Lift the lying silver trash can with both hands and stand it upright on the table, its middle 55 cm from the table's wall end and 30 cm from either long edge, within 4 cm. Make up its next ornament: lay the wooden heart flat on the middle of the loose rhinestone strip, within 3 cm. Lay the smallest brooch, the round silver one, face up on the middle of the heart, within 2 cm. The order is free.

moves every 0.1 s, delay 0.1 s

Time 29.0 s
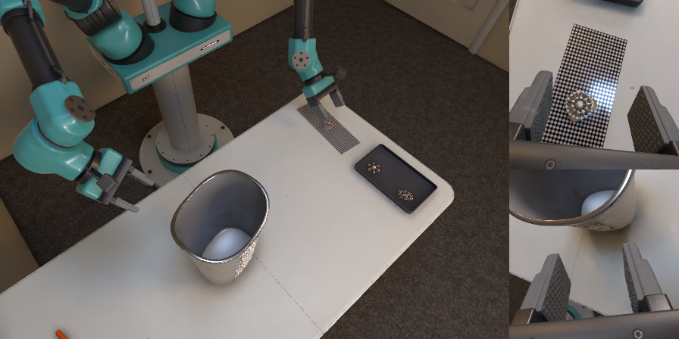C557 R448666341567573489461523411050 L564718451551565445427500432070

L463462500
L465465500
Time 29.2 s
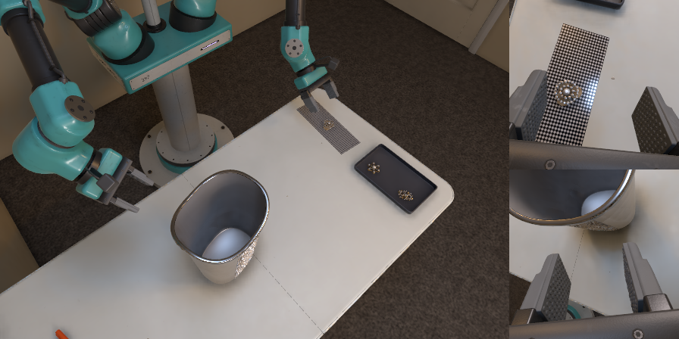C557 R448666341567573489461523411050 L558712451552565445427500432080

L472473500
L482483500
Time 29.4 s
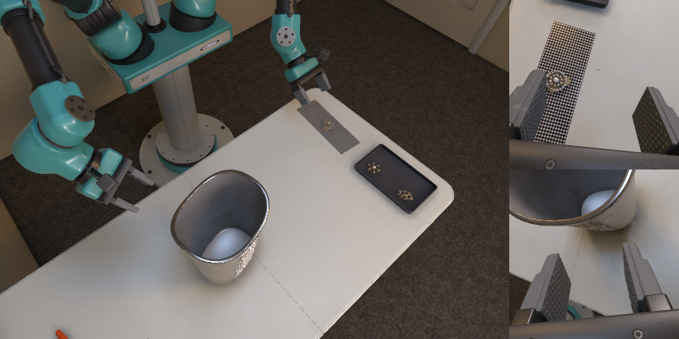C557 R448665341567573489461523411050 L550705451552565445427500432080

L491492500
L497497499
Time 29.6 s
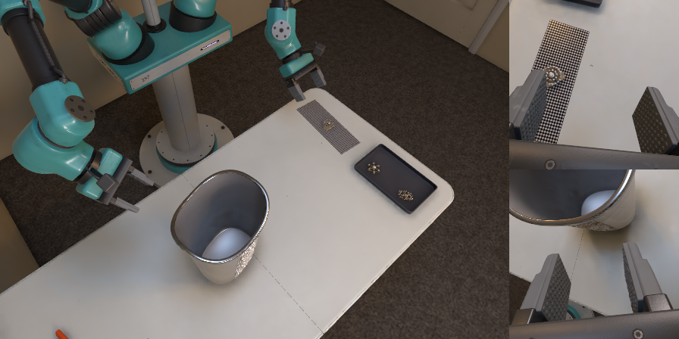C557 R448666341567573489461523411050 L547702451552565445427500432080

hold
L500500500
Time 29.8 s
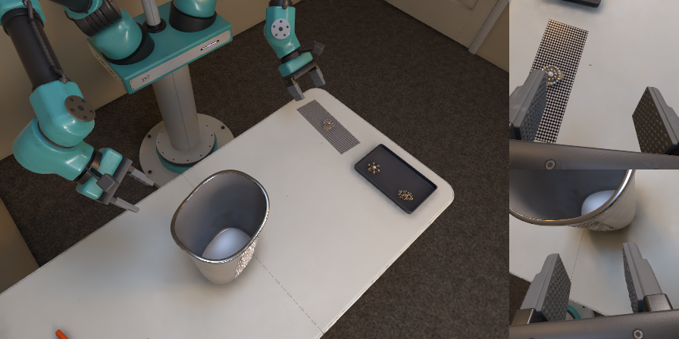C557 R448666341567573489461523411050 L547701450551565445427500432080

hold
hold
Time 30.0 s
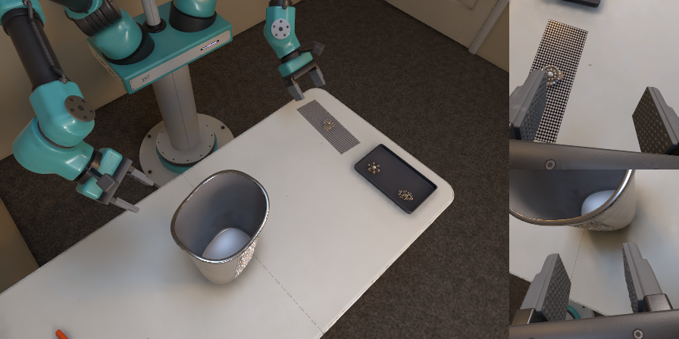C557 R448666341567573489461523411050 L547701451551565445427500432080

hold
hold
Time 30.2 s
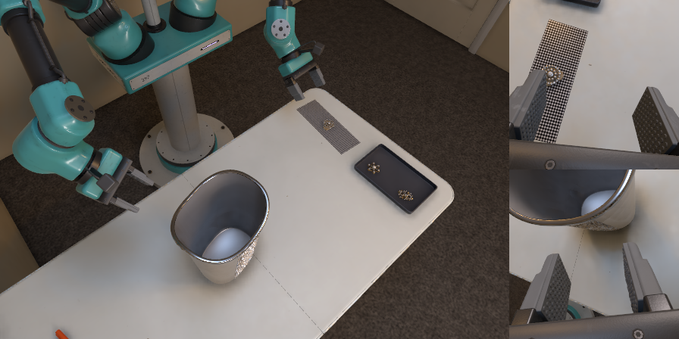C557 R448666341567573489461523411050 L547701451551565445427500432080

hold
hold
